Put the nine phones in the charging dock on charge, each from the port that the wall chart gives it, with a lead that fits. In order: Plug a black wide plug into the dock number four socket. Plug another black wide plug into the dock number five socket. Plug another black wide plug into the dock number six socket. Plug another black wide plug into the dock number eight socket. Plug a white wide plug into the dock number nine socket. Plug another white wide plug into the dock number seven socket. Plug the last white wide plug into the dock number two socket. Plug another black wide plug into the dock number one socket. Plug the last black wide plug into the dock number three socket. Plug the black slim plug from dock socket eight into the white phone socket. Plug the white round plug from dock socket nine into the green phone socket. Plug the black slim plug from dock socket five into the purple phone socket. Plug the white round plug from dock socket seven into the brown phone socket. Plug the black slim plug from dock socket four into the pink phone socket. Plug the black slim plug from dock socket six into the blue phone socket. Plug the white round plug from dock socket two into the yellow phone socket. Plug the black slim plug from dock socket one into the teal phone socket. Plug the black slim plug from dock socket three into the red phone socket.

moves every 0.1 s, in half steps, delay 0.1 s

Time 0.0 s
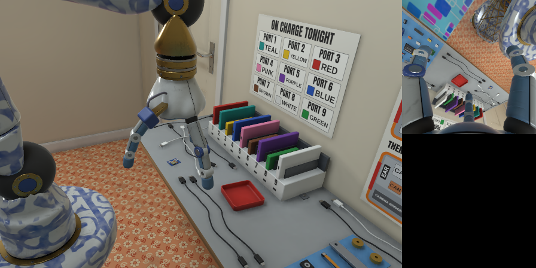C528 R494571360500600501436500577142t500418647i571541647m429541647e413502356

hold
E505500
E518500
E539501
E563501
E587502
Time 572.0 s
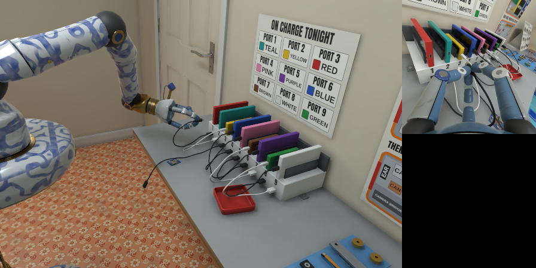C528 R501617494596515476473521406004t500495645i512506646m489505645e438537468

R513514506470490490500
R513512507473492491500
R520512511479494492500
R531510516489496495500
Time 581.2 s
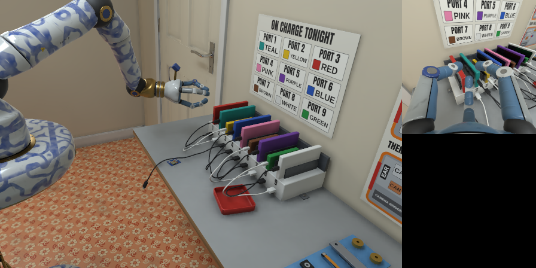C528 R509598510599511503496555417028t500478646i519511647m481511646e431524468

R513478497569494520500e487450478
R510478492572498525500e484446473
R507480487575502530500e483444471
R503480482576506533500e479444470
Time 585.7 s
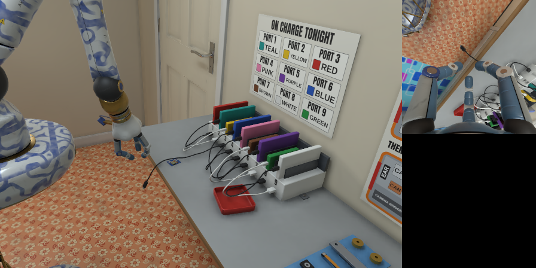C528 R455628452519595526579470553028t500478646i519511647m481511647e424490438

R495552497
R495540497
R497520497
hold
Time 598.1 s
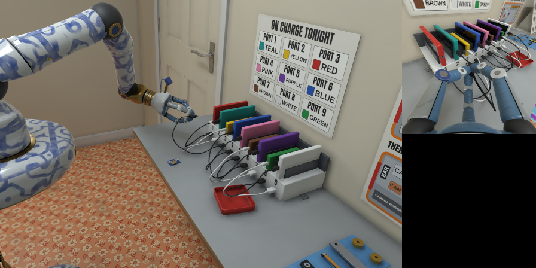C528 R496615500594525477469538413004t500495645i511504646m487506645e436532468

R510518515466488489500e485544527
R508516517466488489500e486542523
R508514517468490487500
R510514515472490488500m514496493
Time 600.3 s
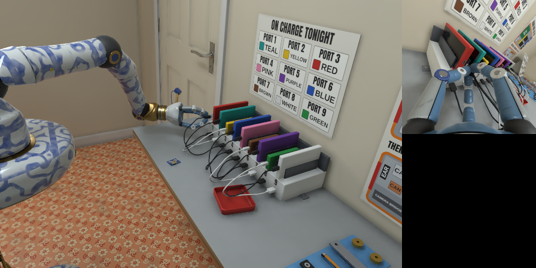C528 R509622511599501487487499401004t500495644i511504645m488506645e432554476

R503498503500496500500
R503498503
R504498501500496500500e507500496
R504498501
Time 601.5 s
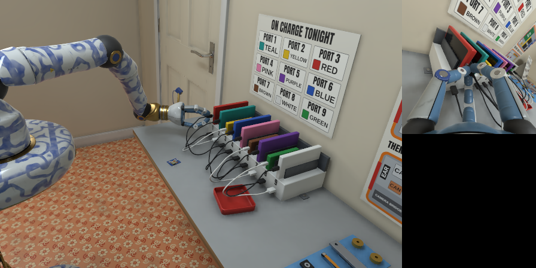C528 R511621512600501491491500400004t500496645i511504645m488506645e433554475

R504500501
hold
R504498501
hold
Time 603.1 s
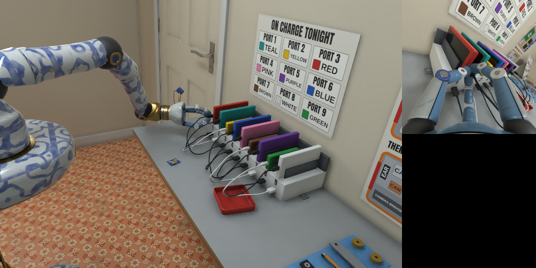C528 R512621513600501491491499400003t500497644i510505645m488506645e433555475

R512498503i479493487
R510498503
R510498503t501504498
Rm520492488
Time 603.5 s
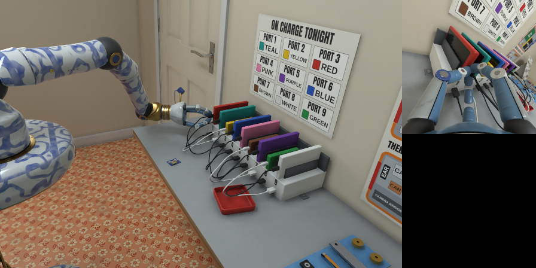C528 R513621514600501491491499400003t500497644i510505645m488506645e433555475

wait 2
R506498500t501512493i471488479m528487479
R502498499t500513492i473488480m527487481
Rt500504498i490496495m510495495
Rt500499500i500501500m500501500
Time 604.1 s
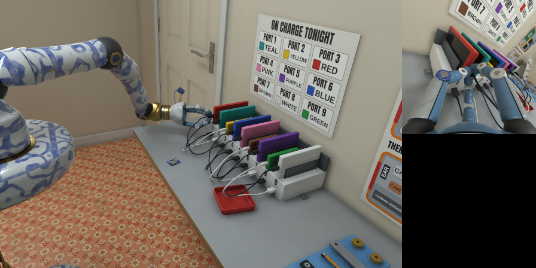C528 R513621513600501491491499400002t500498644i510505645m488506645e433555475

Rt500498500i501501500m499501500
Rt500497500i501501500m499501500
Ri501501499
Rm500500499
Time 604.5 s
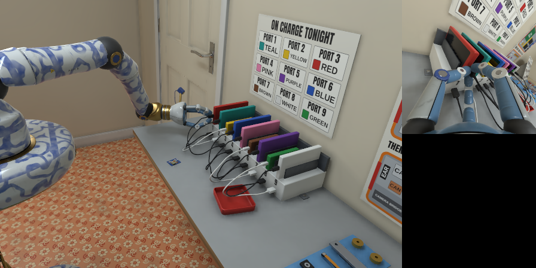C528 R513621513600501491491499400007t500495644i512506646m485507646e433555475

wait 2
R496500501m500501500
R491500502i499499500
R484500504
R480500505t500497500i501500500m498501500
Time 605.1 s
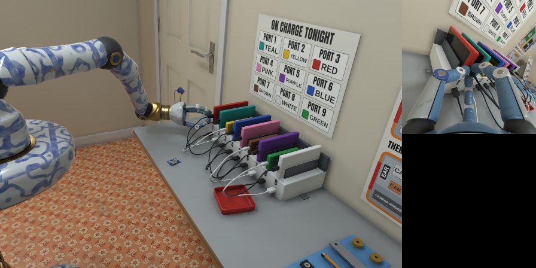C528 R512621514600501491491500400009t500494644i513507645m485508645e432555475

R475500508
R473500509t500492501i502501501m498501501
R475500508t500492502i502502501m500501501
R480500505i502502501m501500501
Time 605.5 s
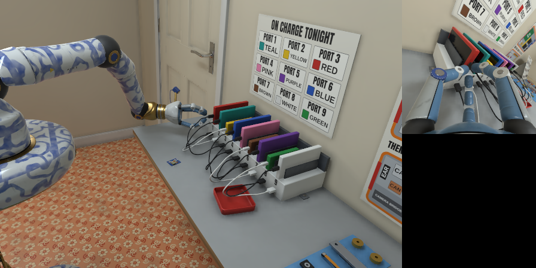C528 R507621515600501491491500400013t500490644i513507645m483509645e430554477

R489500503t500496501m502499501
Ri501501501
hold
hold
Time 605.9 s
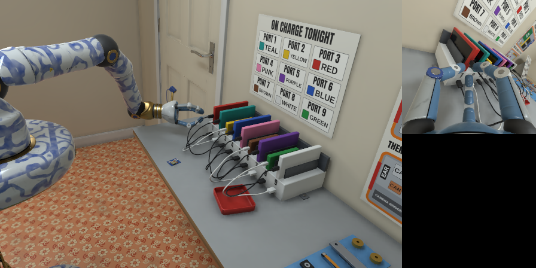C528 R505621516600501491491500400019t500483646i515509647m485509647e429554478

hold
R484488500e502488499
R468474502
R467454501
R470438502
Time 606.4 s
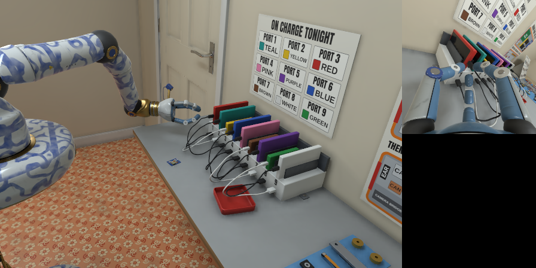C528 R501618516600501491491499400019t500483646i515509647m485509647e429551478

R482418499
R494408490503500503500t500497500i502502500m497502500e502412476
R501418463510498509500t500491500i507504500m493505500e514400454
R503440435518498517500t500486500i512507500m488507500
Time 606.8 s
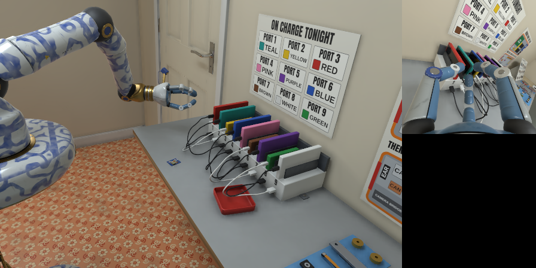C528 R497601515600503493493501400022t500481646i516510647m483509647e428535475

R504466416523496523500t500484500i515508500m485508500
R504486408524496525500t500483500i516509500m484509500
R503498404524496525500t500483500i516509500m484509500e519426420
R502500405524496525500t500483500i516509500m484509500e516432415
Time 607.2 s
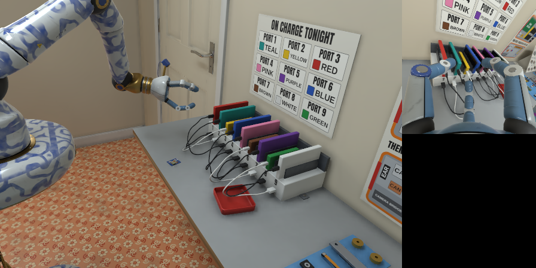C528 R498595498598520498495516401062t500460646i533519647m466519647e431514461

R504498406526496526500t500483500i516510500m484509500e509434413
R504500408526496528500t500482500i516510500m484510500e501436411
R504500414522496525500t500482500i516509499m484510499e497446417
R503500424519496522500t500483500i516509499m484509499e493456426
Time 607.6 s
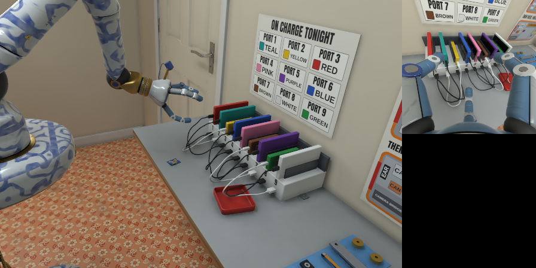C528 R498596478593537507494533406107t500438647i553531647m447531647e434500443

R501500440514498516500t500486500i516509499m485509499e491466440
R500500454511498513500m490506500
R500500475506498508500t500493500i505503500
Rt500497500
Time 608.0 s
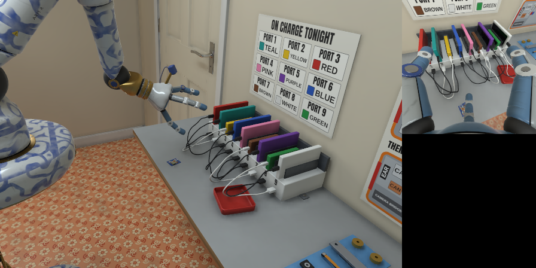C528 R498596467588546513492541409142t500421647i571541646m429541646e432493430

hold
hold
hold
hold
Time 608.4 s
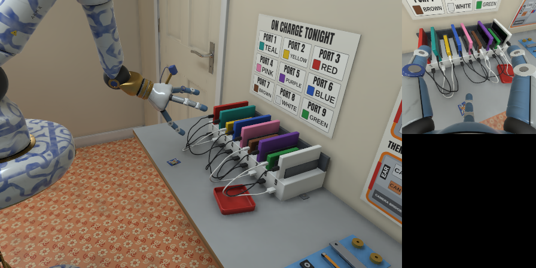C528 R498596467588546513492542409142t500418647i571541646m429541647e432492429

hold
hold
hold
hold
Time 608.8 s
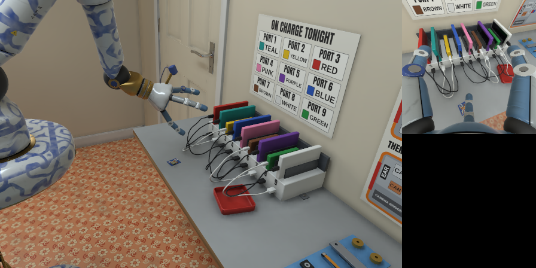C528 R498596467588546513492542409142t500418647i571541646m429541647e432492429

hold
hold
hold
hold
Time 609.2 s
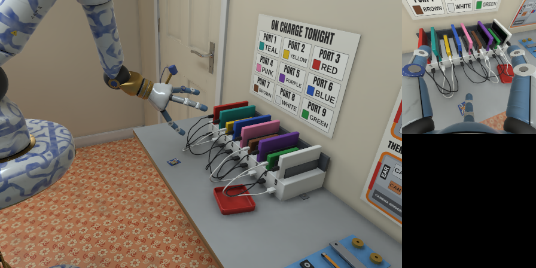C528 R498596467588546513492542409142t500418647i571541646m429541647e432492429

done
